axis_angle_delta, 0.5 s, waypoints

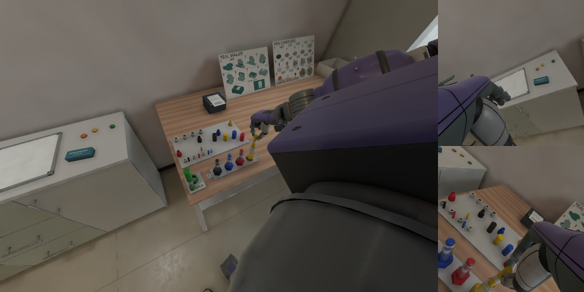R 287 -450 156, 2 -1 -100, 99 -14 2, 2, tips 15 34 124, 16 58 126, 6 45 63, -10 43 56. L 446 265 445, 0 0 -100, -100 0 0, 96, tips 15 12 123, 21 -106 124, 4 -106 125, -13 -107 122. Base. Head -45 50. Camera 103 -54 578, 45 -45 -77, -71 -71 0

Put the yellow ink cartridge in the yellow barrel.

right position: 0.0 0.0 -4.6; gripper: 0.0; thumb: 0.1 1.1 -0.3; index: 0.2 -1.0 -0.3; ring: 0.0 0.0 0.0
left position: 0.0 0.0 0.0; rotation: 0.42 0.90 -0.08 0.2
base: 0.0 0.0 0.0
